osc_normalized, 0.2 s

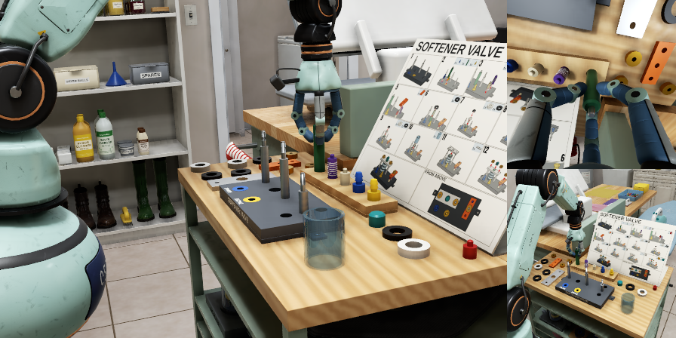R 497 196 91, 0 0 -100, 23 97 0, 15, tips 0 -15 145, 14 8 145, -13 8 145. Base. Camera 174 -890 340, 16 95 -26, 98 -19 -5

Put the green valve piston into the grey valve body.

[-0.021, -0.022, 0.137, 0.000, 0.000, 0.000, 0.99, 0.000, 0.000, 0.000, 0.000, 0.000, 0.000, 0.000, 0.000, 0.000, 0.000, 0.000, 0.000]
